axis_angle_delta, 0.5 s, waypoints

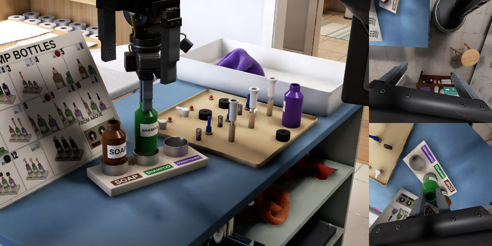R 556 -58 167, 0 0 -100, -54 84 0, 27. L 389 359 405, 0 0 -100, -91 42 0, 110. Base. Camera 80 1046 650, 30 -86 -40, -94 -34 3

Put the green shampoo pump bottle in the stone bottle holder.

right position: 0.0 0.1 -1.3; rotation: -0.19 -0.61 -0.77 0.1; gripper: 0.0
left position: 0.0 0.0 0.0
base: 0.0 0.0 0.0
